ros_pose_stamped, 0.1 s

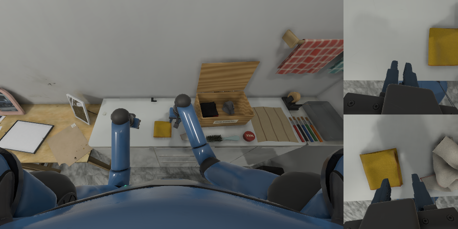R 501 -19 118, 10 15 -98, 1 -99 -15, 43. L 455 217 141, 31 0 -95, -17 -98 -6, 14. Base. Head 0 58. Camera 99 0 832, 53 0 -85, 0 -100 0
right_pose: {position: {x: 0.5013, y: -0.0187, z: 0.1182}, orientation: {x: -0.996, y: 0.000, z: -0.049, w: 0.073}}
right_gripper: {position: 0.0427}
left_pose: {position: {x: 0.4553, y: 0.2174, z: 0.1407}, orientation: {x: -0.984, y: 0.088, z: -0.155, w: 0.014}}
left_gripper: {position: 0.0135}
base: {forward: 0.0000, left: 0.0000, turn_left: 0.000}
head: {pan: 0.002, tilt: 1.011}

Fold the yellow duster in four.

right_pose: {position: {x: 0.4999, y: -0.0038, z: 0.0920}, orientation: {x: -0.997, y: 0.002, z: -0.027, w: 0.077}}
left_pose: {position: {x: 0.4554, y: 0.2174, z: 0.1406}, orientation: {x: -0.984, y: 0.088, z: -0.155, w: 0.014}}
base: {forward: -0.0001, left: 0.0000, turn_left: 0.000}
